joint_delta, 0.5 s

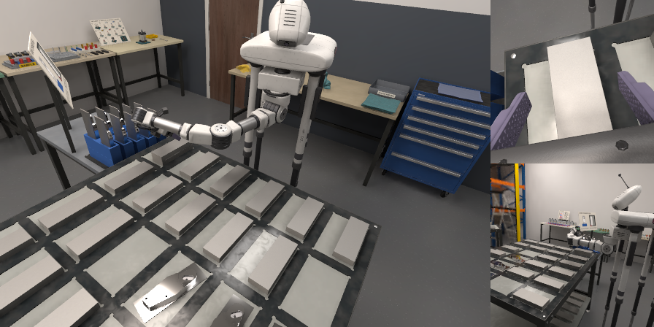R joints 20 87 82 70 52 106 98, 458 -472 117, -68 18 -71, 26 96 0, 96. Torso joints 677. Base. Camera 1493 233 820, -78 -23 -58, -32 94 6

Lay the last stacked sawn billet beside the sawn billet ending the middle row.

R500472516497522487519500 B500500500
